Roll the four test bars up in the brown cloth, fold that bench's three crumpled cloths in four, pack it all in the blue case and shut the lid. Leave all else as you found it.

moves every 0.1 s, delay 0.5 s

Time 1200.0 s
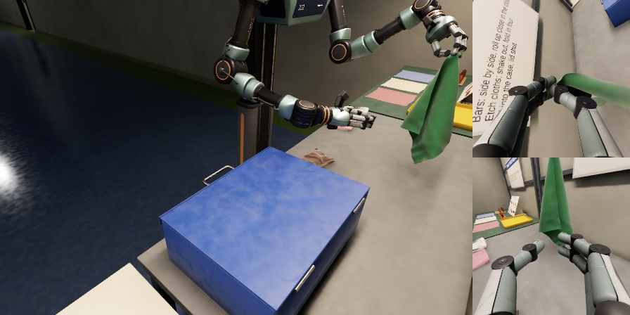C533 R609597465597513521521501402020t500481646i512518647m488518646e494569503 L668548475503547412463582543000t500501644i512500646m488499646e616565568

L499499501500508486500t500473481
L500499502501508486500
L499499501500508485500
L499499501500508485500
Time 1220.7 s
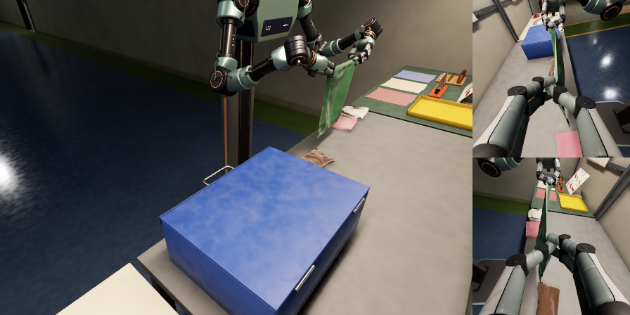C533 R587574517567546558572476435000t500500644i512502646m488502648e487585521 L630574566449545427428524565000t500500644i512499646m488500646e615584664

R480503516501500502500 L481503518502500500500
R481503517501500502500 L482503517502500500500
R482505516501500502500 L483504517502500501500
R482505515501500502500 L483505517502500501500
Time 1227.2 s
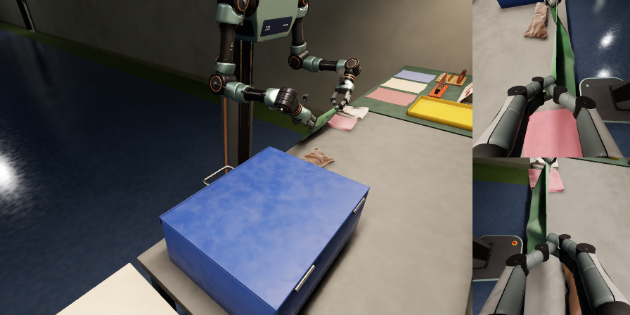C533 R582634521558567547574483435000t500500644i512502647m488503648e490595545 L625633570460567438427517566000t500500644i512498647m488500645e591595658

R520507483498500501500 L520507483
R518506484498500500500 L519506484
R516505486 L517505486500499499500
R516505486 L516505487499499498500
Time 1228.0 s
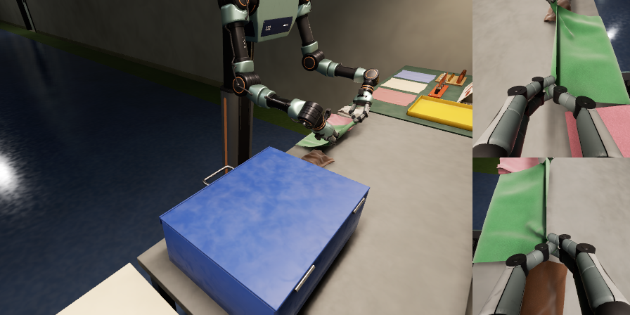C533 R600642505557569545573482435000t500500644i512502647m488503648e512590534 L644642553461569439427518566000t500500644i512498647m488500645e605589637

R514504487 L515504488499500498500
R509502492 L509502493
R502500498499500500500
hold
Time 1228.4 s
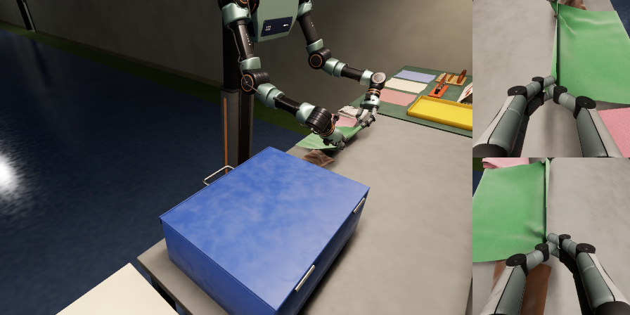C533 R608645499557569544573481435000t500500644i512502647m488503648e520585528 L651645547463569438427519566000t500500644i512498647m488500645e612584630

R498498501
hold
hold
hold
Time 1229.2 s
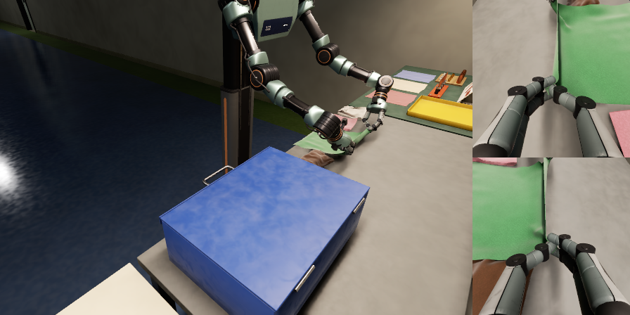C533 R613646495558569543573479435000t500500644i512502647m488503648e526580524 L656646543464569438427521566000t500500644i512499646m488500645e617580625

hold
hold
hold
hold
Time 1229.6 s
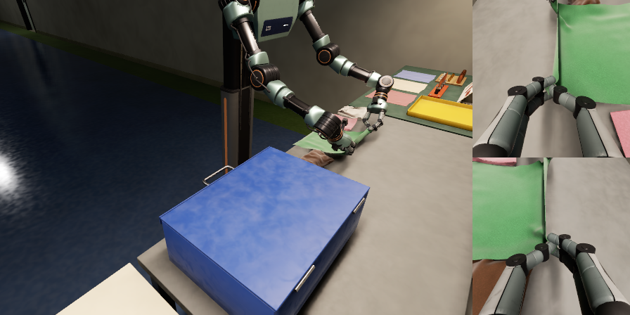C533 R613646494558569543573479435000t500500644i512502647m488503648e526580524 L656646543464569438427521566000t500500644i512499646m488500645e617580625

hold
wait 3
R493493505498500498500 L495493505499500499500
R488487509497500497500 L490487510497500497500
R484484513496500496500 L485484514496500496500
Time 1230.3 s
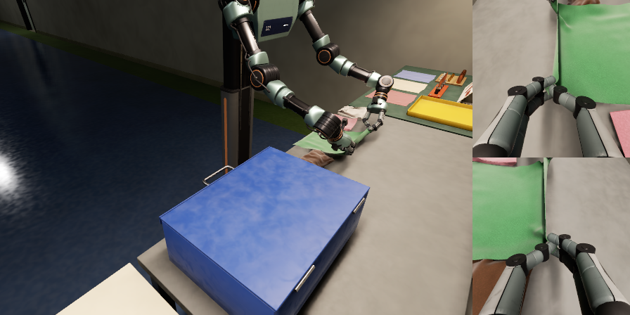C533 R613646494558569543573479435000t500500644i512502647m488503648e526580524 L656646543464569438427521566000t500500644i512499646m488500645e617580625

R484484513496500496500 L484484515496500496500
R483488513496500495500 L484487515496500496500
R483490514496500495500 L484490515495500495500
R482492515496500495500 L483492515495500495500
R482493516495500494500 L482493516495501495500
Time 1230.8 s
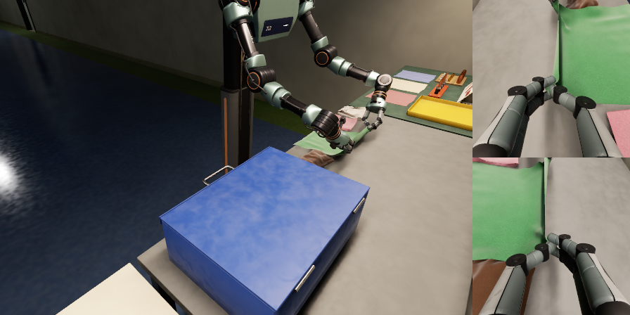C533 R610643496560569541572475435000t500500644i512502647m488503648e518586530 L654643545466569436428524565000t500500644i512499646m488500645e610586632

R481496516495499494500 L482496517494501494500
R481500516495499493500 L482500517493500493500
R481503516494500493500 L482503517493500493500
R482504516494500493500 L482504517494500494500
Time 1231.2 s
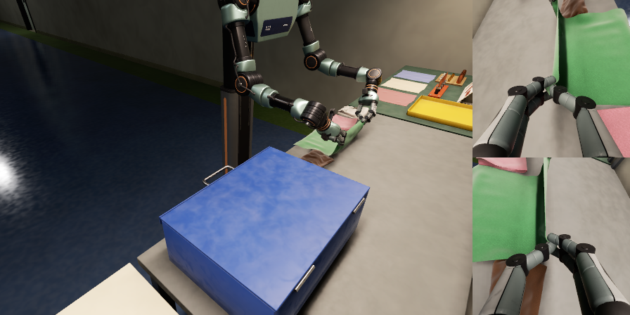C533 R603638502565567537570467437000t500500643i512502647m488503648e507592537 L647638551470567432430533563000t500500644i512499646m488500645e601592642

R482506516494500494500 L483506516494500494500
R483508515495500494500 L484508516495500494500
R484509514496500495500 L485509515495501495500
R484509513496500495500 L485509514496501495500
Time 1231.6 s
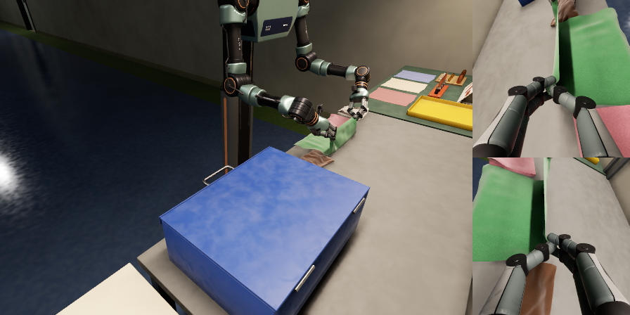C533 R596638509570563532567456440000t500500643i512502646m488503648e495595545 L640638558476564427433544560000t500500644i512500646m488500645e592595653

R485508512496500496500 L486509513496500496500
R486508511497500496500 L487508512496500496500
R487508511497499497500 L487508512497500497500
R488507511497499497500 L488507511498500497500
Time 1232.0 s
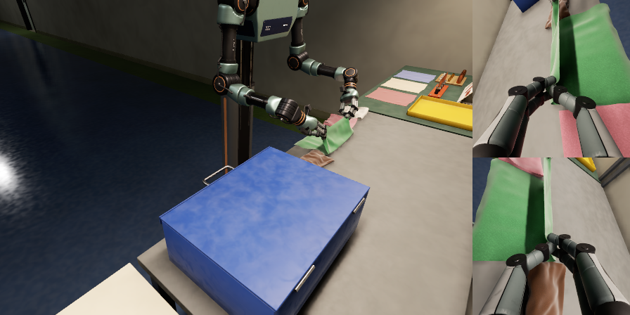C533 R589640515576560527562446444000t500500643i512502646m488503648e485596553 L633640564481560422437554556000t500500644i512500646m488500645e584595663

R488507510497500497500 L489507511498500497500
R489507509498500497500 L490506510497501497500
R493504506 L493504507
hold
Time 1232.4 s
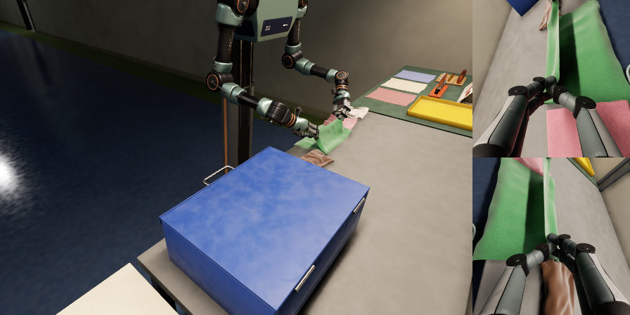C533 R583644520579556524559440446000t500500643i512502646m488503648e478595558 L627644569485556419441560553000t500500644i512500646m488500645e578595669

hold
hold
hold
hold
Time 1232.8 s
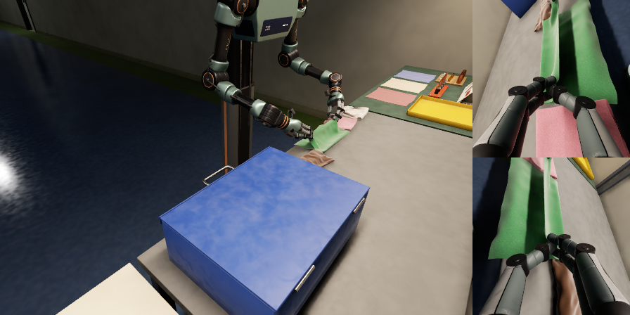C533 R579647524581554522557436449000t500500643i512502646m488503648e474594562 L623647573486554417443564551000t500500644i512500646m488500645e574594672

hold
hold
hold
hold
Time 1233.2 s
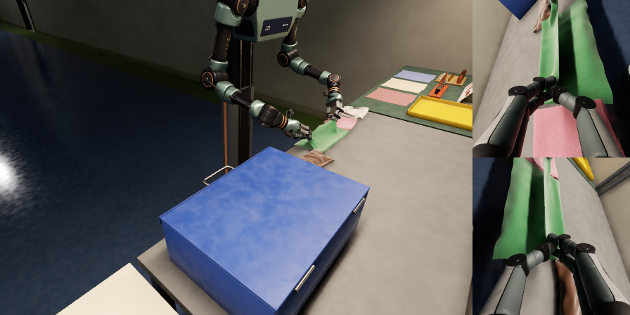C533 R579647524581554522557436449000t500500643i512502646m488503648e474594562 L623647573486554417443564551000t500500644i512500646m488500645e574594672

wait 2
R495502503499500499500 L497501504499500499500
R493504506 L494504508
R491506508499500499500 L492505510499500498500
R491505509498500499500 L492505510499500498500
R492505508 L492505509
R492505507499500499500 L493506509499500499500
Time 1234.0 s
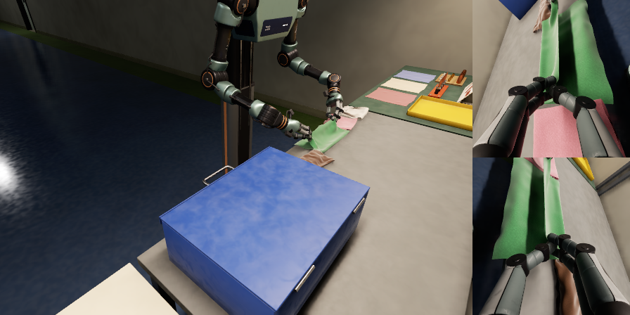C533 R579648524581554522557435449000t500500643i512502646m488503648e474594562 L623648573486554417443564551000t500500644i512500646m488500645e574594673

R493504506 L493505508
R493504505 L494504507
R493503505 L494503506
R493503505 L494503507
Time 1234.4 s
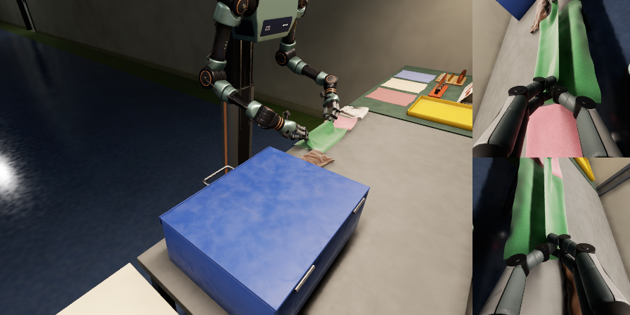C533 R576650528582553521556434450000t500500643i512502646m488503648e471593565 L619650577487553416444566550000t500500644i512500646m488500645e571593676

R493503505 L494503507
R494503504 L495503506
L497502504
R498500501
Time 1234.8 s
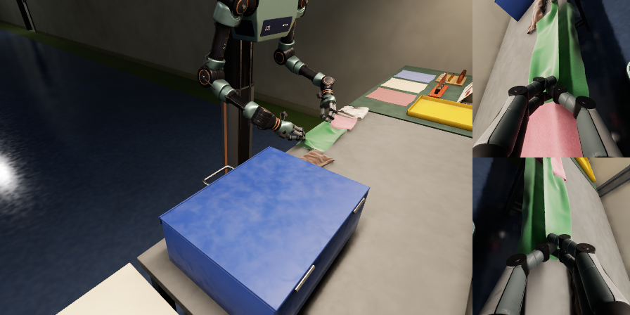C533 R573652530582553521555434450000t500500643i512502646m488503648e470592567 L617652579488553416444566550000t500500644i512500646m488500645e569592677

hold
hold
hold
hold
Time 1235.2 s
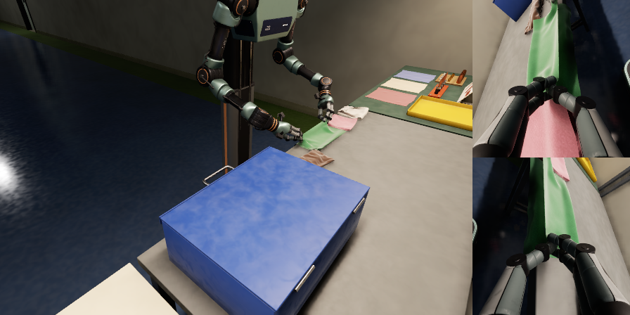C533 R571654531582553521555434450000t500500643i512502646m488503648e468592568 L615653581488553416444566550000t500500644i512500646m488500645e567591679

hold
hold
hold
hold
Rt500523484i500479487m500476485 Lt500476483i500520488m500519489
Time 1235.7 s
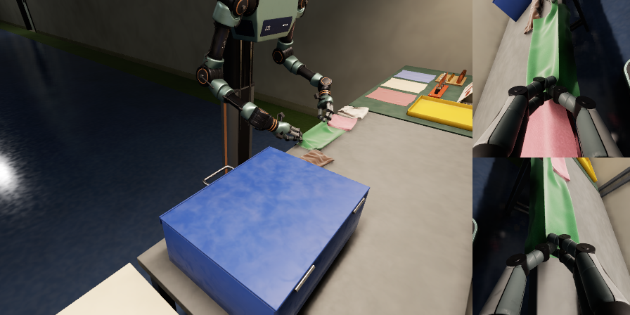C533 R571654532582553521555434450000t500500643i512502646m488503648e468592568 L615653581488553416444566550000t500500644i512500646m488500645e567591679

R499498500t500509493i500492494m500489492 Lt500490492i500508494m500507495
Rt500489500i500509499m500508498 L500499502t500510499i500489499m500489500
Rt500479502i500516500m500517499 Lt500520502i500480501m500483501
R498499500t500476503i500520501m500518499 Lt500523503i500479501m500478502
Rt500482503i500515501m500514500 Lt500519503i500485501m500482502
R499499501500500499500t500494501i500506500m500505500 L499499500t500507501i500495501m500493501
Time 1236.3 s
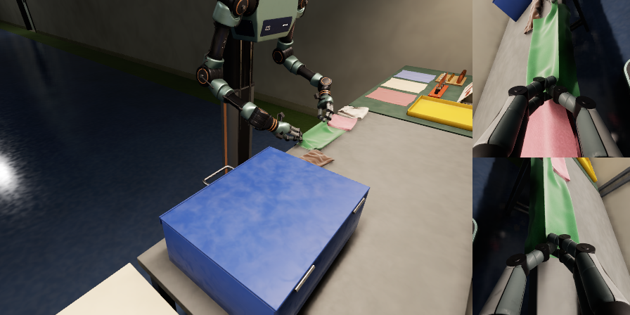C533 R571653532582553521555434450000t500500643i512502646m488503648e468592568 L615653581488553416444566550000t500500644i512500646m488500645e567591679

R500499500t500500501i500501500 Lt500500499m500499500
Rt500502500 Lt500497500i500502500m500502500
R500499500 Lt500498500
R499499501i500499500 L499499501
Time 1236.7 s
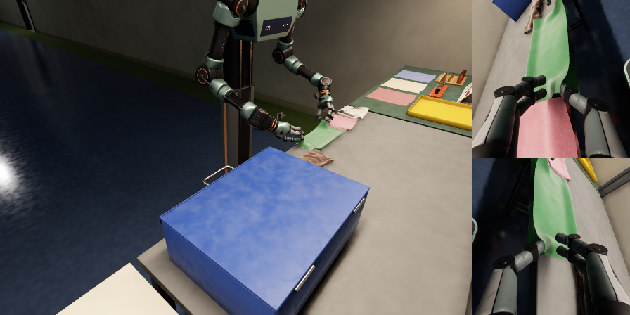C533 R571653531582553521556433450024t500478645i512520646m488520646e468592568 L615653581488553416444567550024t500522646i512480646m488480646e568591679

R499498501 L499498501
hold
R499498501
L499498500
hold
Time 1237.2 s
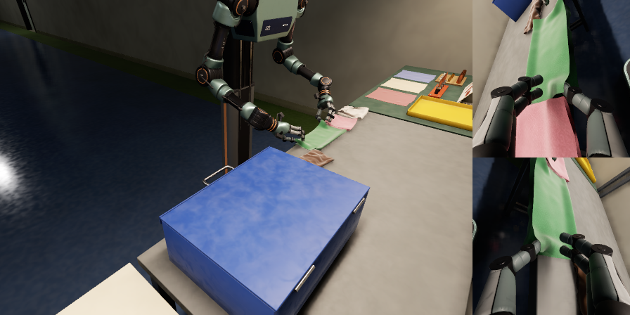C533 R571653531583552521555433450025t500478646i512521646m488521646e468592568 L615653581488553416444567550025t500522646i512480647m488479647e567591679

R500499500 L499498501
hold
hold
hold
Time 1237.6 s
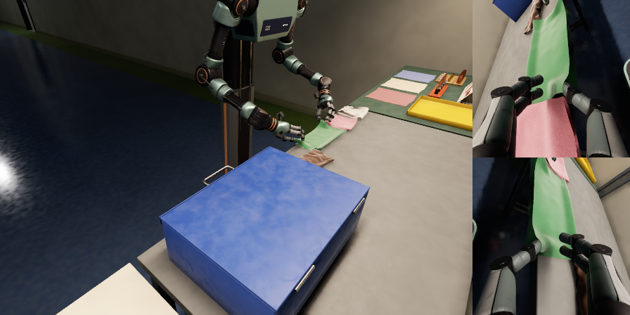C533 R571653532583552521555433450025t500478646i512520646m488520646e467591568 L615653582488553416444567550025t500521646i512480647m488480647e567591680

hold
L500500500
L500500499
hold
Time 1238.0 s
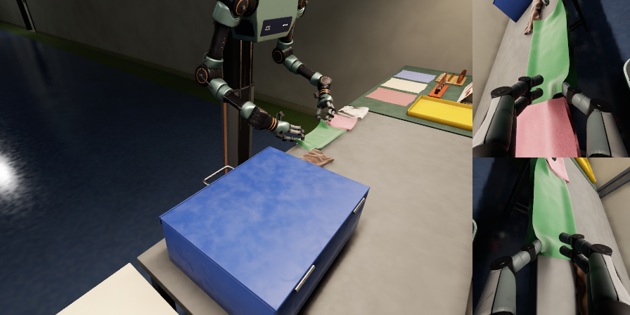C533 R571653532583552521555433450025t500478646i512520646m488520646e467591568 L614652582488553416444567550025t500521646i512480647m488480647e567591680

hold
R499499501
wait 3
R496497499 L499497504
R491495498 L498495508
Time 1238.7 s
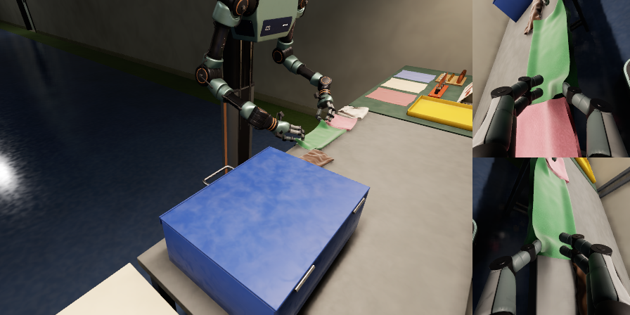C533 R571653532583552521555433450025t500478646i512520646m488520646e467591568 L615653581488553416444567550025t500521646i512480647m488480647e567591679

R488494498 L498493511
R488494499 L498493511
R489494499 L498493511
R490492498500500501500 L498492510
R491489499501501504500 L499490510501500501500
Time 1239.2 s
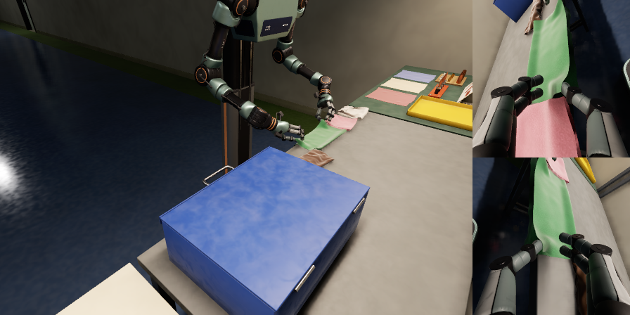C533 R569652531583552521555433450025t500478646i512520646m488520646e465591567 L614652583488553416444567550025t500521646i512480647m488480647e567590681

R492486500503501506500 L499488509502500502500
R494483500504502508500 L499486509503500504500
R495481500504502509500 L500484508504500504500
R495479500504503510500 L500483508504500504500
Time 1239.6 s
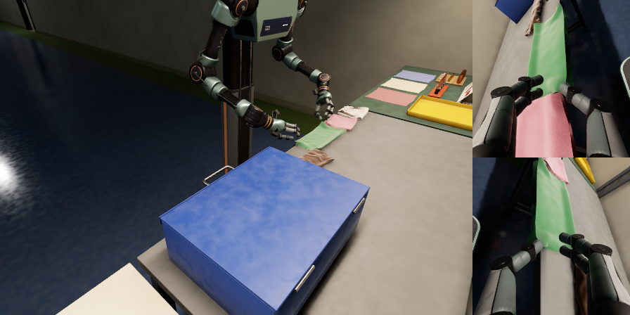C533 R564649531582553521555433450025t500478646i512520646m488520646e460588566 L614649587488553416444566550025t500521646i512480647m488480647e567588687

R495480500504503509500 L500484508504500504500
R497487500502502506500 L500489505502500503500
R499495501501500502500
hold
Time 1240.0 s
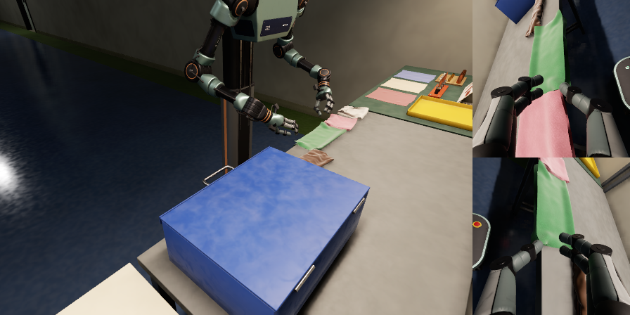C533 R562643530577561522561442446025t500478646i512520646m488520646e456586564 L613643591485556418442562553025t500521646i512480647m488480647e570585693

hold
hold
hold
R500500500
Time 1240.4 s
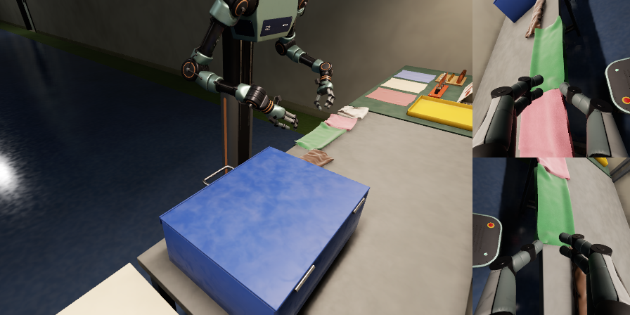C533 R560637531571567522564450442025t500478646i512520646m488520646e454585562 L613639593483558420439557555025t500521646i512480647m488480647e573582697

hold
R500500500
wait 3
B500497504
B499492511
B498486520
B498480528
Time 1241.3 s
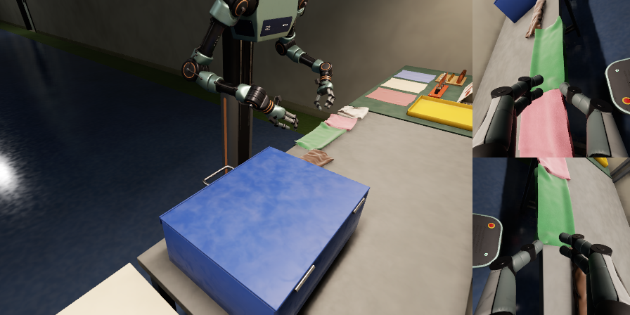C533 R560638530572566522564450442025t500478646i512520646m488520646e454585561 L613639593483558420439558555025t500521646i512480647m488480647e573582697

B497474535
B497468543
B497464550
B497459558
B497455563
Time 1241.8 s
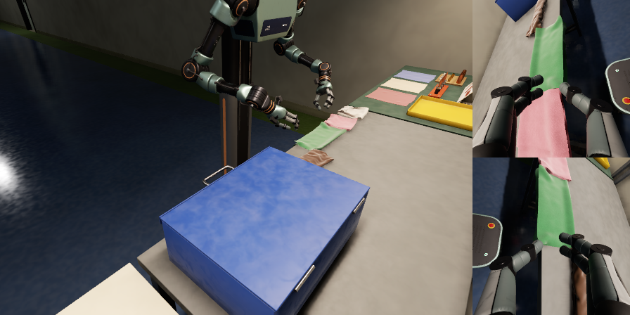C533 R561638530570566525567450445025t500478646i512520646m488520646e453585555 L612639595486558419437557552025t500521646i512480647m488480647e565582696

B497450570
B497447573
B496444578
L499499498 B497443580
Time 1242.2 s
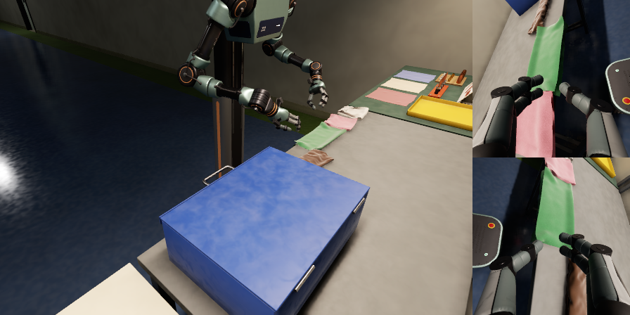C533 R562637526567566534573450454025t500478646i512520646m488520646e452585535 L604639597497558418431558543025t500521646i512480647m488480647e543582691

B497440584
R501500499 B497439584
B497437587
B497439585
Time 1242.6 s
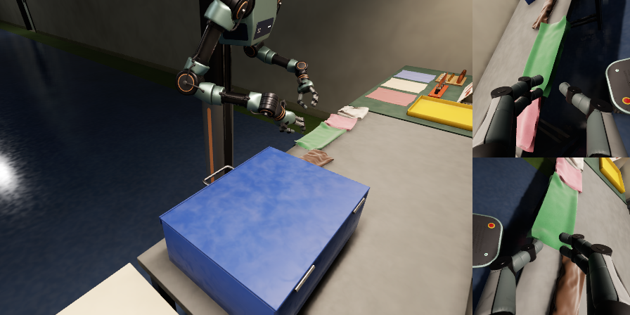C533 R566637521558566547581450470025t500478646i512520646m488520646e456585506 L592639598514558419423558528025t500521646i512480647m488480647e512582677

B497440584
B497440584
B497443581
B497445577
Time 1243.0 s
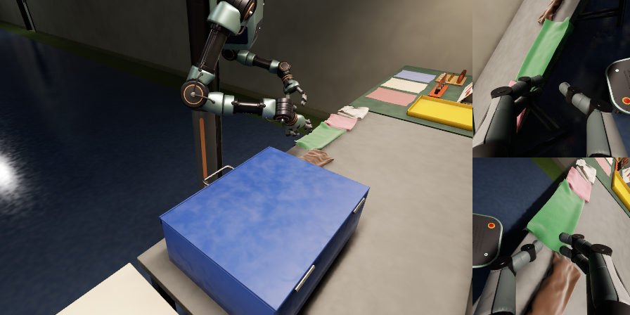C533 R571637516545566560586450491025t500478646i512520646m488520646e469585474 L578639597533558425419558509025t500521646i512480647m488480647e481582654

B497447574
B497449570
B497455563
B497458559
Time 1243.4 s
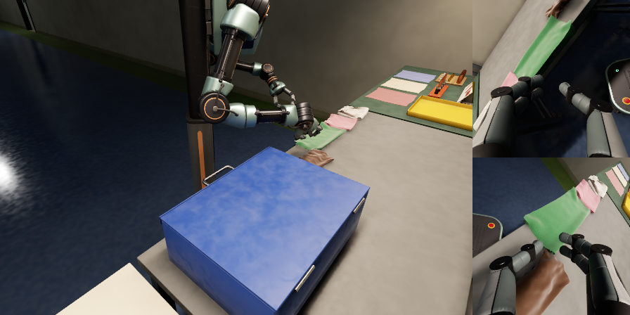C533 R578637511529566569586450512025t500478646i512520646m488520646e489585447 L564639592550558436419558488025t500521646i512480647m488480647e456582624

B497464552
B497468545
B497473538
B498479529
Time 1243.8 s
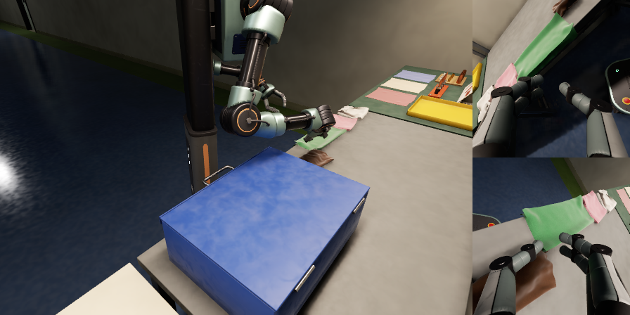C533 R585638509514566574581450530025t500478646i512520646m488520646e510585428 L554639586563558448423558472025t500521646i512480647m488480647e442582595

B498485522
B499491513
hold
hold
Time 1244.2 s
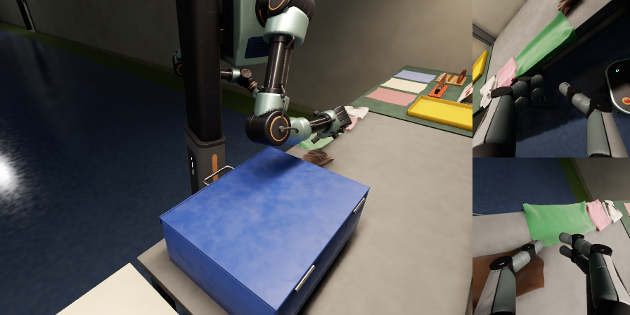C533 R589638509503566575576450541025t500478646i512520646m488520646e526585419 L548639580570558458428558461025t500521646i512480647m488480647e436582575

hold
hold
hold
R500500499500499499500t500499500i500502501m500501501 L500500498i500499500
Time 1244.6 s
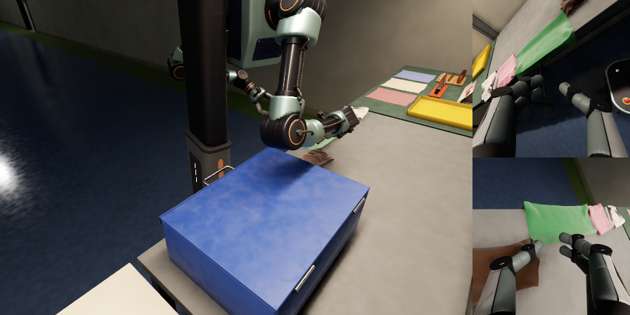C533 R591638509499566575574450546025t500478646i512520646m488520646e531585416 L545639577572558462431558457025t500521646i512480647m488480647e434582568

R501499501498494495500t500498500i500503501m500503501 L503503495502503496500t500509500i500491500m500491500
R502499503496489491500i500503500m500502500 L505506492504506491500t500517500i500483500m500483500
R503499504495486489500 L507508490505507489500t500516500i500484500m500484500
R502499503495485489500t500499500 L507508489505507490500m500489500
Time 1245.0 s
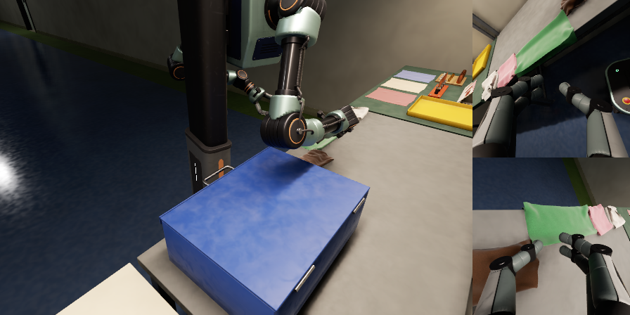C533 R591638510499566575574450546025t500478646i512520646m488520646e531585416 L545639578572558461431558457025t500521646i512480647m488480647e434582568

R503499503495485488500 L507508489505507490500
R502499503495485488500 L507508489505508489500
R502499503496485489500 L507508489505508489500
R502500503496485490500 L507508489505508490500
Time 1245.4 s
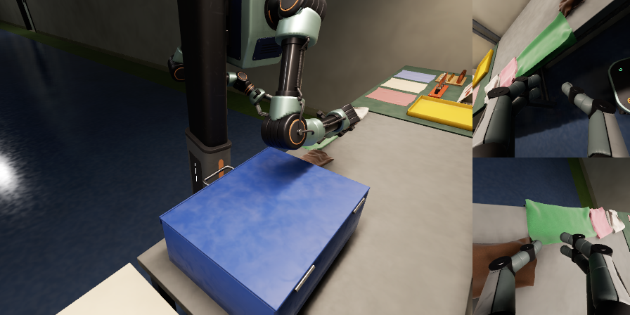C533 R591638510497569572564446555029t500477646i512523647m488522647e532587419 L547641576574553459433565463045t500532646i512470647m488470647e437584564

R503500503496485490500 L507508489504507490500
R503501503495484490500 L507508490504507490500
R502501503495484490500 L507508490505507490500
R502501503496484490500 L507508489505508489500
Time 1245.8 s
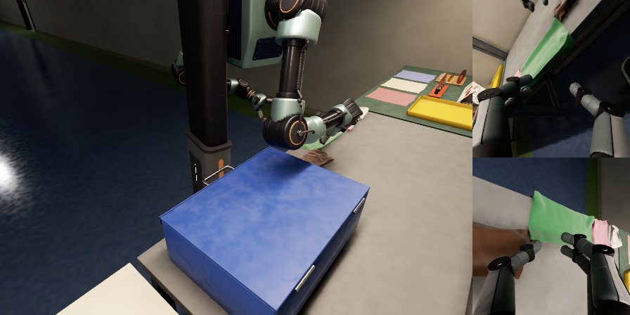C533 R592638512494575566540441570030t500476646i512523647m488523646e534590425 L550644571577545455441577475059t500539646i512463647m488462647e442588560

R502502503496484491500 L506508489505508489500
R502502503496483491500 L506508489505507490500
R502502504496483492500 L507508489505507490500
R503503503497483492500 L507508490505508490500
